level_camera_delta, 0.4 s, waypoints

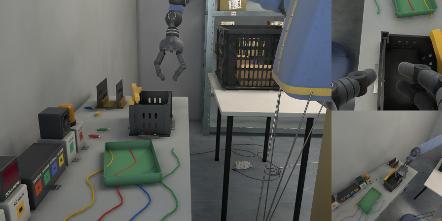R 15 282 1409, -8 90 -42, -100 -5 8, 31, tips 0 -27 177, 15 27 178, -15 26 178. Base. Camera 516, 0 30 95, 100 0 0

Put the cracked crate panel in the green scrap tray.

R501559508500500500484t500510500i500492500m500492500 B500500500
